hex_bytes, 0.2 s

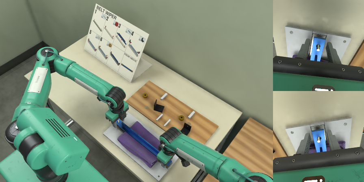R 124 1102 468, 0 100 0, -66 0 -75, 42. L -104 1102 672, 0 100 0, 67 0 75, 42. Base. Camera 1131, -1 79 62, 100 1 0

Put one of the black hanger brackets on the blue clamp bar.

8097FE6D28008008009E880C8026B88008008009E8800800800
